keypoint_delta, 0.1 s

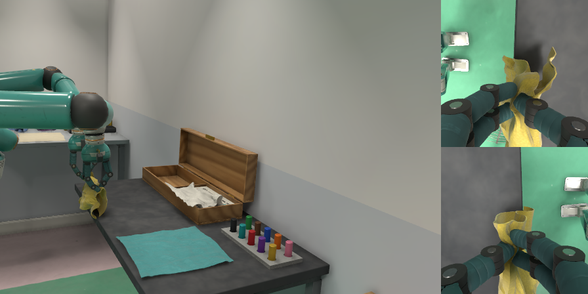R -377 407 1265, 5 100 5, -87 7 -48, 0, tips 0 -8 146, 12 2 147, -12 4 146. L -470 407 1406, 6 100 3, 88 -6 48, 0, tips 0 8 146, 12 -5 147, -12 -5 148. Base. Camera 508, 1 19 98, 100 -6 0

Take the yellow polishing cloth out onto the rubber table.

R508506502504499501496500497t500526485i500478488m500481490 L508505506499501502499501502t500473484i500522488m500523487
